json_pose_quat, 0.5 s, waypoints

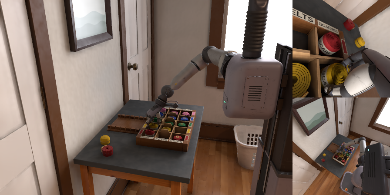R 432 -291 50, 0 0 -100, 80 60 0, 28, tips 13 11 104, 12 66 105, 5 38 53, -8 36 47. Base. Camera 281 902 679, 14 -92 -36, -99 -15 -2
{"arm": {"position": [0.432, -0.291, 0.050], "rotation": [0.001, 0.446, 0.895, 0.001], "gripper": 0.028, "thumb": [0.013, 0.011, 0.104], "index": [0.012, 0.066, 0.105], "middle": [0.005, 0.038, 0.053], "ring": [-0.008, 0.036, 0.047]}, "base": [0.000, 0.000, 0.000]}

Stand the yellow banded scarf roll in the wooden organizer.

{"arm": {"position": [0.433, -0.291, 0.055], "gripper": 0.032, "thumb": [0.013, 0.007, 0.104], "index": [0.012, 0.068, 0.105]}}
